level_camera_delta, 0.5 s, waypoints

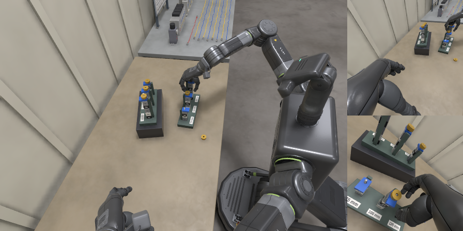R 29 719 761, 0 100 0, -98 0 22, 36, tips 15 23 124, 24 75 126, 7 73 126, -10 40 66, -21 39 60. L -134 535 137, 34 90 25, 60 0 -80, 96, tips 15 12 123, 21 -106 124, 4 -106 125, -13 -107 122, -28 -104 102. Base. Camera 871, -6 77 63, 100 8 0

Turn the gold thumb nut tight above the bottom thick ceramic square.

R486501452500492500497t500500500i499496499m500498500r500500500l500500499 L499501499 B500500499
